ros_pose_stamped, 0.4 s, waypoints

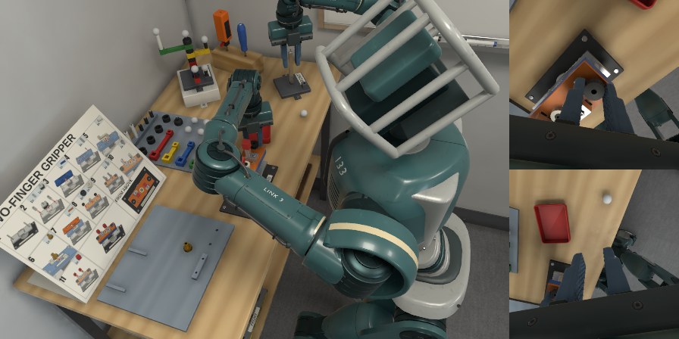R 353 -358 256, 1 0 -100, -86 -50 -1, 24. L 402 -147 125, 1 0 -100, -85 -53 -1, 24. Base. Camera 37 580 931, 30 -59 -75, -93 -35 -10
right_pose: {position: {x: 0.3533, y: -0.3582, z: 0.2560}, orientation: {x: -0.867, y: 0.499, z: -0.003, w: 0.001}}
right_gripper: {position: 0.0239}
left_pose: {position: {x: 0.4021, y: -0.1474, z: 0.1247}, orientation: {x: -0.875, y: 0.485, z: -0.005, w: 0.003}}
left_gripper: {position: 0.0236}
base: {forward: 0.0000, left: 0.0000, turn_left: 0.000}

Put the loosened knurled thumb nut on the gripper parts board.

right_pose: {position: {x: 0.3532, y: -0.3580, z: 0.2559}, orientation: {x: -0.867, y: 0.499, z: -0.003, w: 0.001}}
left_pose: {position: {x: 0.4013, y: -0.1472, z: 0.1245}, orientation: {x: -0.721, y: 0.693, z: -0.002, w: 0.003}}
left_gripper: {position: 0.0386}
